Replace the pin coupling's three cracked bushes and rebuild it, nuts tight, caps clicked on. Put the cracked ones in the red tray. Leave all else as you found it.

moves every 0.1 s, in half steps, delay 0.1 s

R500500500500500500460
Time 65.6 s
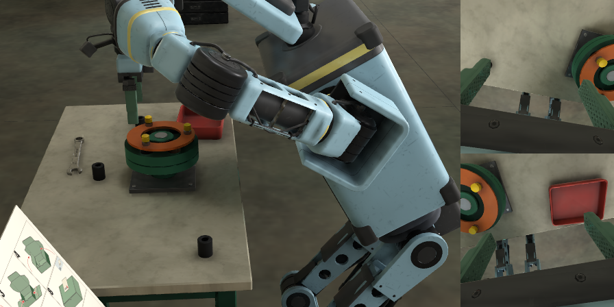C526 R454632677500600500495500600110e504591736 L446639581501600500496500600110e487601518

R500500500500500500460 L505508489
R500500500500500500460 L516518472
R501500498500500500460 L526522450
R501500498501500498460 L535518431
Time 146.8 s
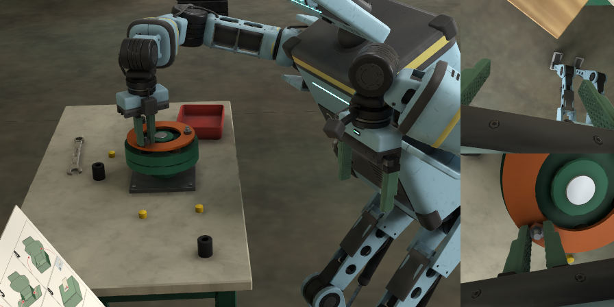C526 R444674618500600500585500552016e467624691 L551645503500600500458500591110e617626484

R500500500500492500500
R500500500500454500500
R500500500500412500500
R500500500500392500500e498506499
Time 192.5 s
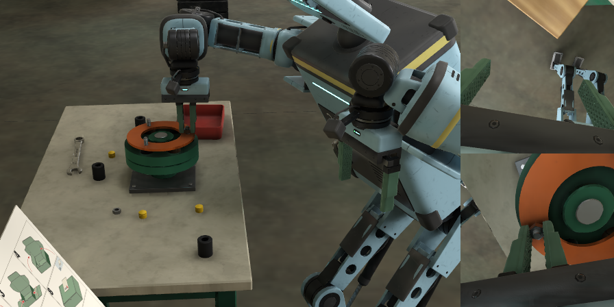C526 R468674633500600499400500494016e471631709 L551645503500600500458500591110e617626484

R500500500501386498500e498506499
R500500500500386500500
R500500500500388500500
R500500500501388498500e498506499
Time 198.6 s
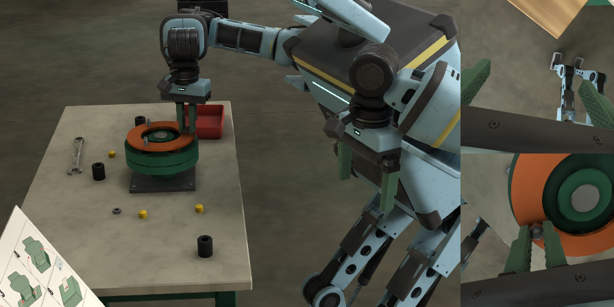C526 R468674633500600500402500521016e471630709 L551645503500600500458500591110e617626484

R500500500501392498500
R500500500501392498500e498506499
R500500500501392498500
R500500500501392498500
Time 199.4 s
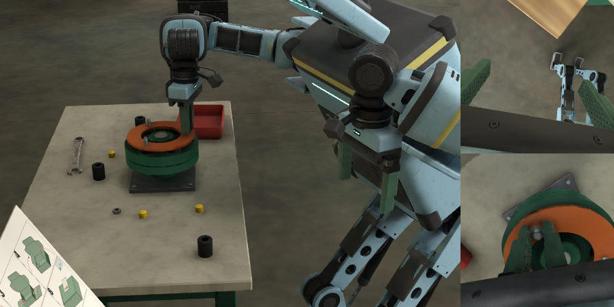C526 R468674633500600500482500402016e470634708 L551645503500600500458500591110e617627484

R500500500501392498500
R500500500501392498500
R500500500501392498500e498506499
R500500500500390500500
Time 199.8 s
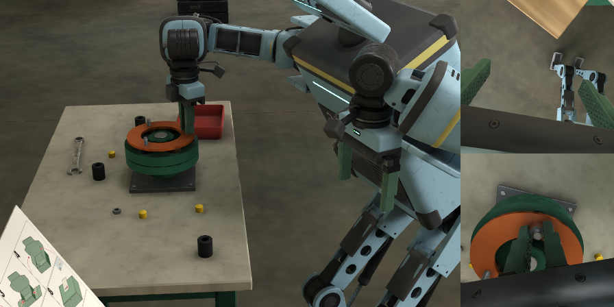C526 R468674633500600499557500418016e470635708 L551645503500600500458500591110e617626484

R500498500500398500500
R500496500500438500500
R500494500500476500500
hold
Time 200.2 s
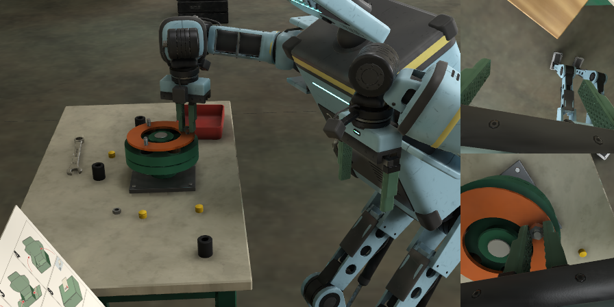C526 R468673633500600499596500472016e470637708 L551645503500600500458500591110e617626484

R500498500
hold
hold
R500480500
R502462497e500472490
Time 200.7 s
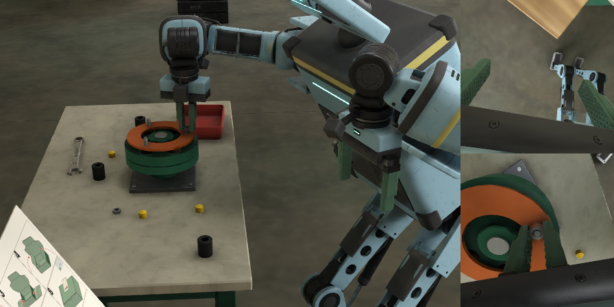C526 R468673633500600500596500474016e470636708 L551645503500600500458500591110e617626484

R513460475e492474470
R526476450e485482445
R537504428e482492425
R544528416
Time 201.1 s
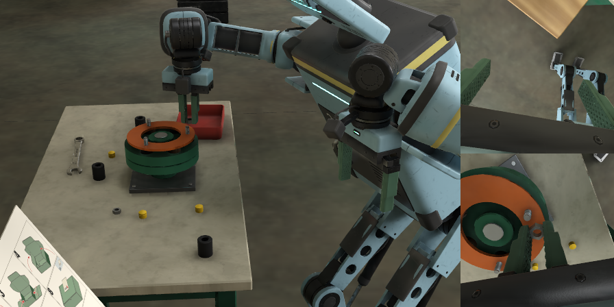C526 R471666628500600500596500474016e468632701 L551646503500600500458500591110e617627484

R545554417
R541564423
R536572430
R533580437
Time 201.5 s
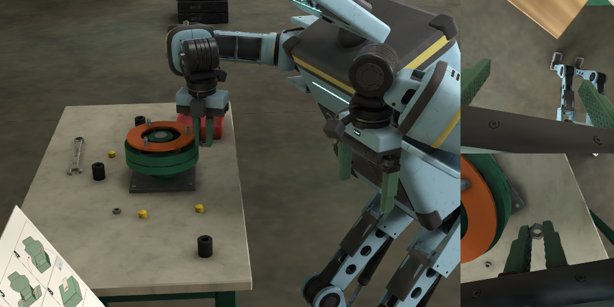C526 R480675610500600500596500474016e465635684 L551645503500600500458500591110e617626484

R527586453e501538454
R519586467
R510578480
R504568491
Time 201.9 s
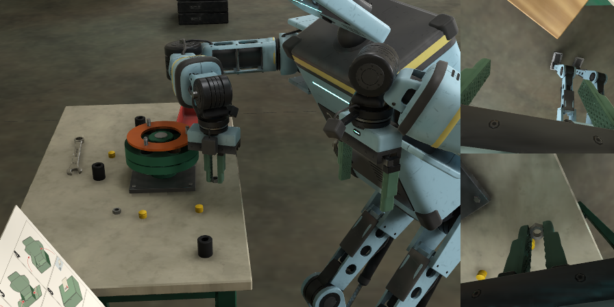C526 R485693599500600500596500474016e465644673 L551645502500600500458500591110e617626484

R501548498
R502532501
R500514500
hold
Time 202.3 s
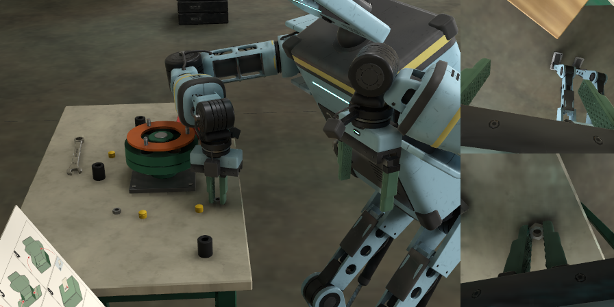C526 R486704598500600500596500474016e466650673 L551645503500600500458500591110e617626484

hold
R500502500500500500514
hold
hold
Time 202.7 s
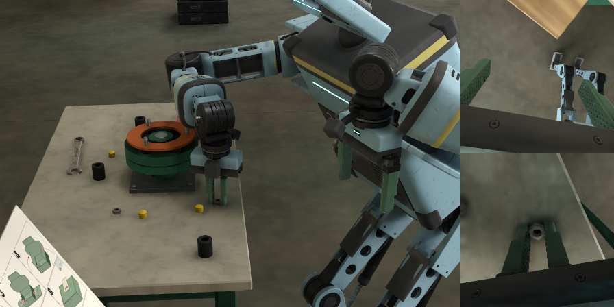C526 R486705598500600499596500474026e466650673 L551645503500600500458500591110e617626484

hold
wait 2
R500476500502504501500
R499448502502508501517
R496422505500520500500e495454506
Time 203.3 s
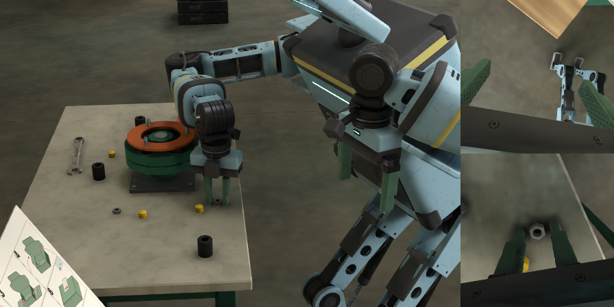C526 R486703598500600500596500472030e466650672 L551645503500600500458500591110e617626484

R492412514500534500500
R481406526500544500500
R473410537500546500500
R464418550500546500500
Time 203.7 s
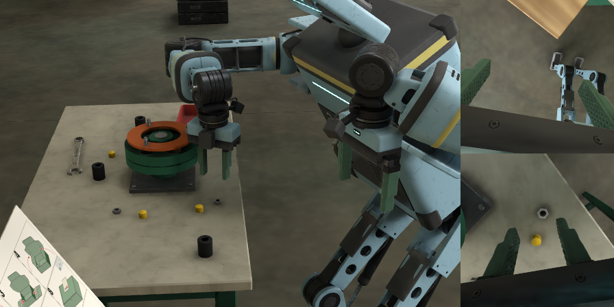C526 R484685601500600500588500452047e465640675 L551645502500600500458500591110e617626484

R457428560500546500500
R450442570501546498500e509454573
R446452575501546498500e513452581
R443462579500546500500e519468583
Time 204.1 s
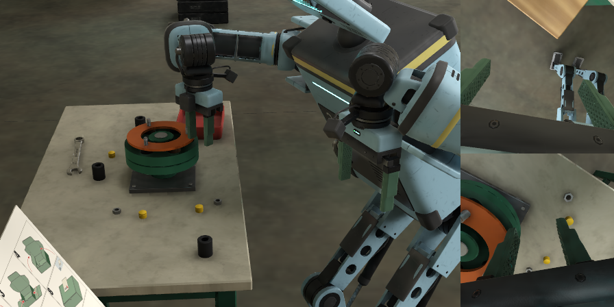C526 R475669614500600500566500425047e466631688 L551645503500600500458500591110e617626484

R443472582502546501500e519486576
R442482584502546501500e520500571
R441488581500544500500e522504568
R446496575500540500500e523504561
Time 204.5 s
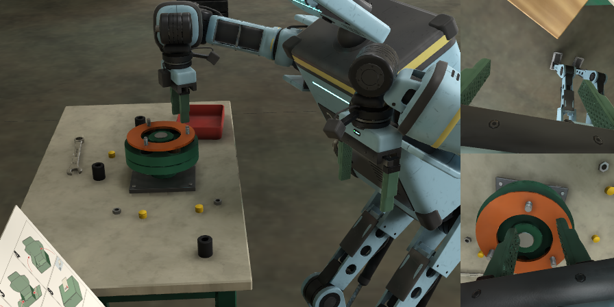C526 R463663631500600500536500407047e470627705 L551645503500600500458500591110e617626484

R452502566502536501500
R462508552502530501500
R473514537500522500500
R485508521500512500500
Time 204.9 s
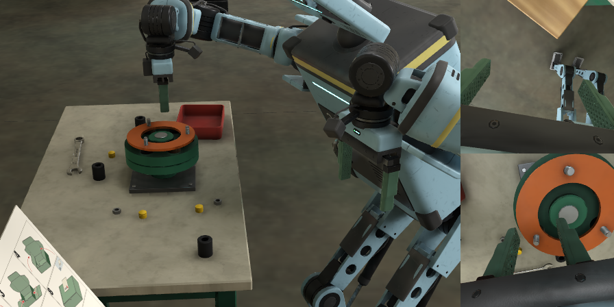C526 R453663646500600500510500400047e475629716 L551645503500600500458500591110e617626484

hold
hold
hold
R501522498
